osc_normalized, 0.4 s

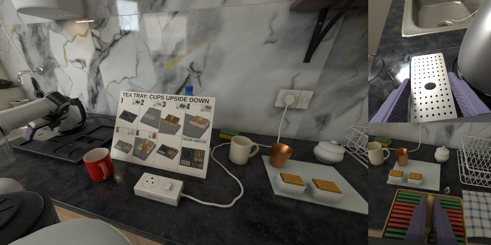R 462 -214 255, 67 38 -64, 49 -87 0, 12. L 48 929 85, -38 66 -64, 87 50 0, 72. Base. Head 45 26. Camera 135 65 406, 63 64 -44, 71 -70 0

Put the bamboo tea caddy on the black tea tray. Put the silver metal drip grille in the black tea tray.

[0.000, 0.000, 0.000, 0.000, 0.000, 0.000, 1.00, -0.123, 0.212, -0.148, 0.000, 0.000, 0.000, 0.04, 0.000, 0.000, 0.000, 0.000, 0.000]
